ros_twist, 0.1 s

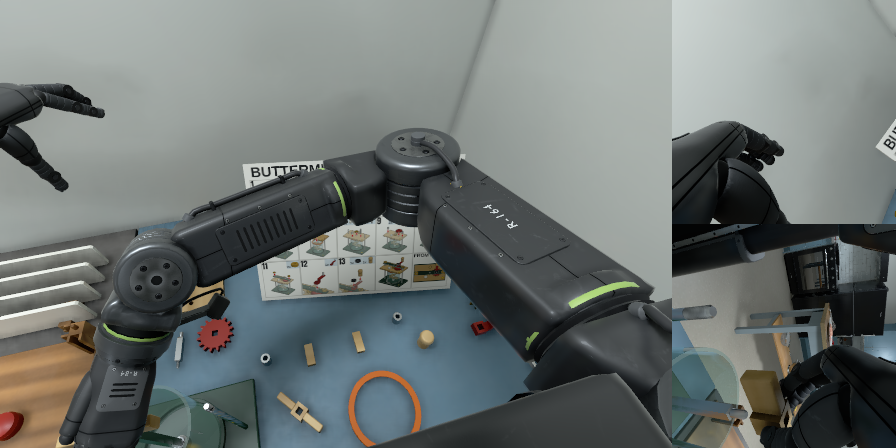R 224 213 246, 0 62 -78, -100 3 3, 17, tips 13 25 104, 20 55 105, 5 55 105, -9 35 47, -18 36 43. L 507 211 412, 37 -21 -91, -78 46 -42, 81, tips 13 10 103, 18 -89 104, 3 -90 105, -11 -90 102, -24 -88 86. Base. Camera 126 -16 657, 60 -16 -79, -25 -97 0

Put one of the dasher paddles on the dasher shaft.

right_twist: {linear: {x: 0.001, y: 0.001, z: -0.023}, angular: {x: 0.00, y: 0.00, z: 0.00}}
right_gripper: {position: 0.002}
right_thumb: {thumb_x: 0.000, thumb_y: 0.000, thumb_z: 0.000}
right_index: {index_x: 0.000, index_y: 0.000, index_z: 0.000}
right_middle: {middle_x: 0.000, middle_y: 0.000, middle_z: 0.000}
right_ring: {ring_x: 0.000, ring_y: 0.000, ring_z: 0.000}
right_little: {little_x: 0.000, little_y: 0.000, little_z: 0.000}
left_twist: {linear: {x: 0.000, y: 0.000, z: 0.000}, angular: {x: 0.00, y: 0.00, z: 0.00}}
left_gripper: {position: 0.081}
left_thumb: {thumb_x: 0.000, thumb_y: 0.000, thumb_z: 0.000}
left_index: {index_x: 0.000, index_y: 0.000, index_z: 0.000}
left_middle: {middle_x: 0.000, middle_y: 0.000, middle_z: 0.000}
left_ring: {ring_x: 0.000, ring_y: 0.000, ring_z: 0.000}
left_little: {little_x: 0.000, little_y: 0.000, little_z: 0.000}
cmd_vel: {linear: {x: 0.000, y: 0.000}, angular: {z: 0.00}}
